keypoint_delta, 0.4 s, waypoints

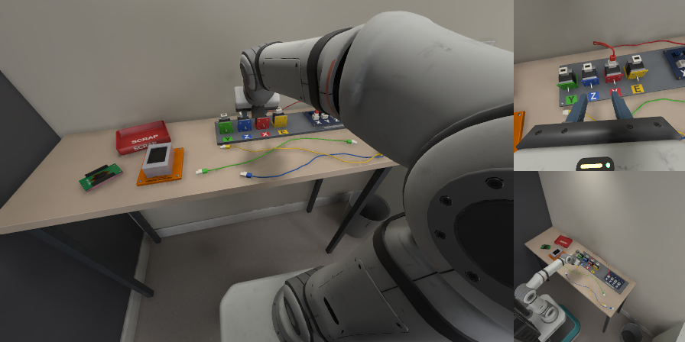R -9 282 533, -9 76 64, 99 0 14, 45. Base. Head -10 45. Camera 400, 0 71 71, 100 0 0

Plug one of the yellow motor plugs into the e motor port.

R416515468501500501502501499 B500500500
